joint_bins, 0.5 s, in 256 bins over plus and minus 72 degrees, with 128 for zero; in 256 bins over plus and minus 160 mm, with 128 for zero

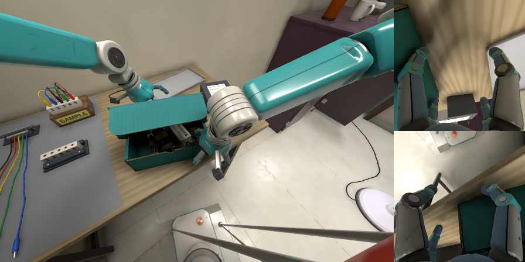R joints 46 32 -90 103 34 -70 68, 325 -122 25, 21 2 -98, 88 42 20, 102, tips 0 -56 123, 56 0 123, 0 58 122, -57 0 123. L joints 67 7 -94 36 103 -40 -102, 543 11 55, 14 -35 -93, 73 67 -14, 126, tips 0 70 123, 70 0 123, 0 -70 123, -70 0 123. Torso joints 612. Base. Head -17 53. Camera 145 -22 398, 57 -18 -80, -30 -95 0

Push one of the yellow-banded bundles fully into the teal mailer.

127 128 130 125 125 137 126 181 128 128 128 128 128 128 128 127 129 128 128 128 128 128 128 129 128 128 128 255 128 128 128 127 128 128 128 128 128 128 128 128 128 128 128 128 128 128
